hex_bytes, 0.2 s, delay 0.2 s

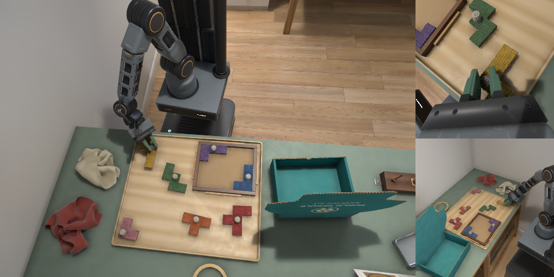R -290 1012 460, 43 69 -58, -81 0 -59, 19. Base. Camera 1066, -5 90 43, 100 6 0

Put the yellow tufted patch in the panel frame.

9B67C08256AE7F9867FEF800800800
